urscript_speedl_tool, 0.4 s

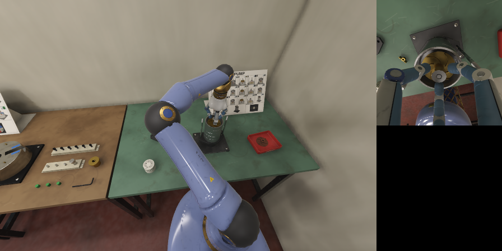R 140 540 521, 1 100 1, 79 0 -61, 35, tips 0 -26 146, 22 13 146, -22 13 146. Base. Head -9 49. Camera 1617, 0 75 66, 100 0 0

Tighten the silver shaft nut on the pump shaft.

speedl(in_tool([0.001, -0.001, 0.000, 0.01, 0.00, -2.00]), a=5)
rq_move(189)
set_thumb([0.000, 0.000, 0.000])
set_index([0.000, 0.000, 0.000])
set_middle([0.000, 0.000, 0.000])
set_base([0.000, 0.000, 0.000])
set_head([0.00, 0.00])
